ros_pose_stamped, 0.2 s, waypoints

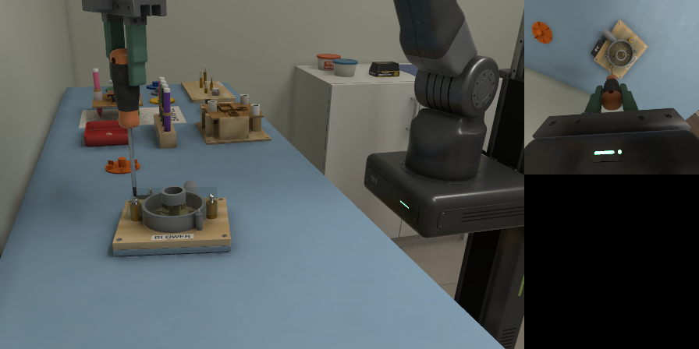R 680 159 1052, 1 1 -100, -55 84 0, 31. Base. Camera 682 799 1172, -26 -89 -38, -96 27 3
pose: {position: {x: 0.6804, y: 0.1589, z: 1.0520}, orientation: {x: -0.287, y: 0.958, z: 0.003, w: 0.005}}
gripper: {position: 0.0310}
base: {forward: 0.0000, left: 0.0000, turn_left: 0.000}

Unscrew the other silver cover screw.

pose: {position: {x: 0.6806, y: 0.1597, z: 1.0520}, orientation: {x: -0.042, y: 0.999, z: 0.001, w: 0.005}}
gripper: {position: 0.0214}
base: {forward: -0.0003, left: -0.0005, turn_left: 0.000}
